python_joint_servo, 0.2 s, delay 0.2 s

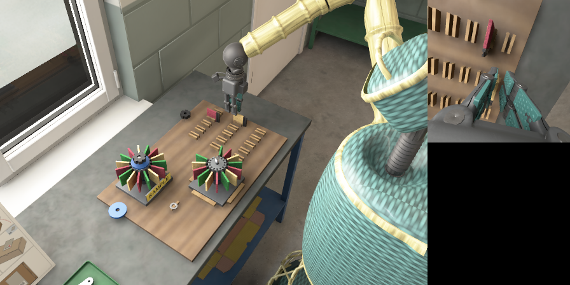R joints 140 42 33 118 -64 -60 49, 643 -248 80, -1 1 -100, 2 -100 -1, 15. Torso joints 447. Camera 59 681 1046, 40 -56 -73, -81 -59 0
arm.servo_j([2.438, 0.739, 0.574, 2.061, -1.116, -1.047, 0.861])
arm.gripper.move(0.015)
torso.move(0.447)

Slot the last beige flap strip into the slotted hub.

arm.servo_j([2.404, 0.727, 0.552, 2.076, -1.171, -0.990, 0.910])
